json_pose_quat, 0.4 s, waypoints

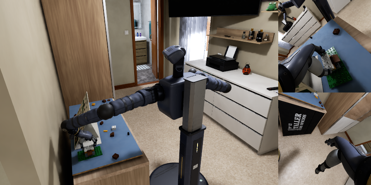R 388 -333 934, 0 0 -100, 86 50 0, 96, tips 15 -12 123, 21 106 124, 4 106 125, -13 107 122, -28 104 102. L 192 647 837, 1 -1 -100, 16 99 -1, 57, tips 16 -8 125, 23 -80 125, 6 -80 125, -10 -43 56, -22 -41 51. Base. Camera -899 850 1681, 80 -45 -40, -51 -86 -5
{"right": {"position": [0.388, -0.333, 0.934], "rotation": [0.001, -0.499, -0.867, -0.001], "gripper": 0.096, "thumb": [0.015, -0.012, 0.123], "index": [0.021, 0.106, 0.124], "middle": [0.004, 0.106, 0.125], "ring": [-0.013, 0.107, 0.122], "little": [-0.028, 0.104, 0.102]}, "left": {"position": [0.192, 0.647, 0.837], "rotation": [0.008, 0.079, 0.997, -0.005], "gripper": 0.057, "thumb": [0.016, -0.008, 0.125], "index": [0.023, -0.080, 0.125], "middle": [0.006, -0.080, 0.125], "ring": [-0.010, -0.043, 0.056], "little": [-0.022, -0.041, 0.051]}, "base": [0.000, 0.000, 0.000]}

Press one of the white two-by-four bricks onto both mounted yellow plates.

{"left": {"position": [0.193, 0.647, 0.829], "gripper": 0.043, "thumb": [0.019, -0.051, 0.114], "index": [0.022, -0.057, 0.121], "middle": [0.005, -0.060, 0.119], "little": [-0.021, -0.041, 0.052]}}
